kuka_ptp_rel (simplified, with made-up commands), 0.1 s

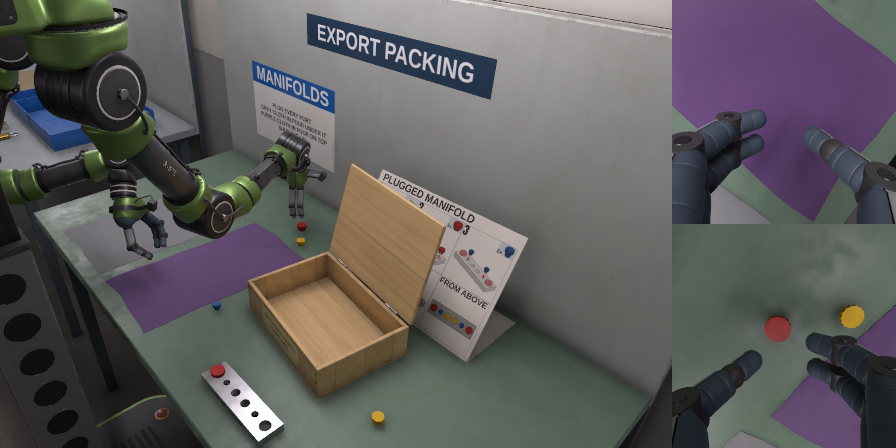R joints -20 25 73 18 -62 151, 639 8 77, 0 -1 -100, -71 -71 0, 35, tips 0 -27 145, 12 26 146, -12 26 146. L joints -24 -36 137 42 -105 56, 215 60 105, 24 -28 -93, -86 -50 -7, 30, tips 0 24 146, 12 -22 146, -12 -23 147. Torso joints 693. Base. Camera -162 -1053 871, 56 63 -54, 75 -66 1

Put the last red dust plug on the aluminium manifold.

R: PTP_REL {A1 0.11, A2 0.60, A3 -2.60, A4 0.48, A5 1.86, A6 -0.88}
R: GRIP(35.6)
L: GRIP(30.0)
